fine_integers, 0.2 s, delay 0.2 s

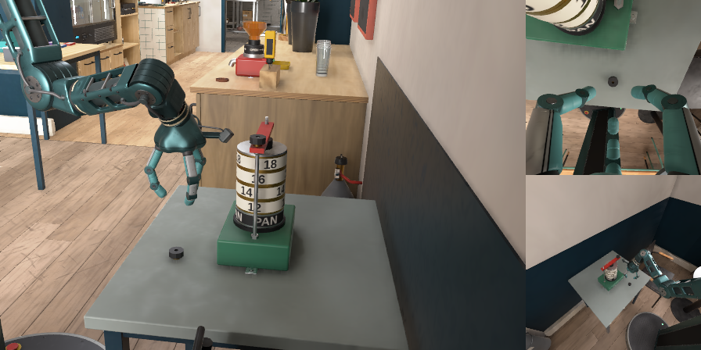R 440 -186 155, 1 0 -100, -63 -78 0, 61, tips 0 -39 152, 34 20 153, -33 19 152. Base. Camera 451 -1144 561, 15 92 -36, 99 -15 4
44035,-18641,15548,29622,-10413,110,6072,0,-3857,15246,3398,1962,15255,-3306,1909,15239,0,0,0

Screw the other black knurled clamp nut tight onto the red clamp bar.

42624,-18289,6909,29609,-10411,103,6072,0,-3818,15253,3369,2010,15262,-3336,1922,15245,-5,0,-1
